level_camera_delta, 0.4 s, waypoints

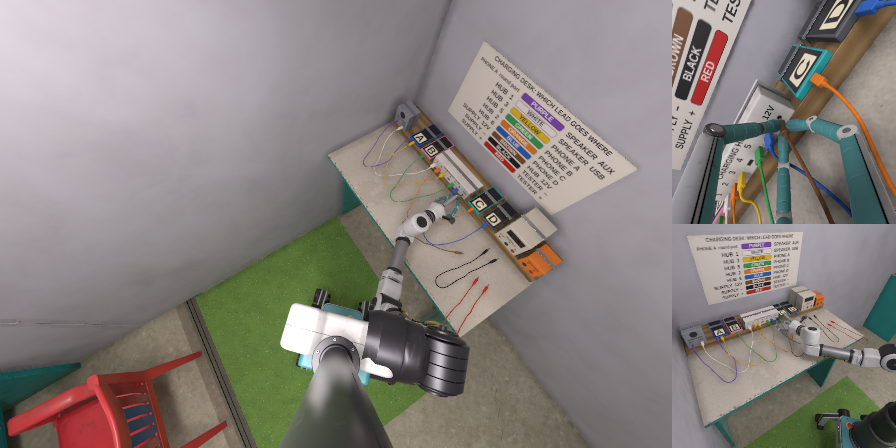R 540 1084 543, 78 30 56, -24 95 -17, 6, tips 0 -10 199, 8 5 199, -9 5 200. Base. Camera 1142, 0 93 36, 100 0 0

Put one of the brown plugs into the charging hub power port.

R504497501500500500494t500511496i485491494m516491493 B500500500
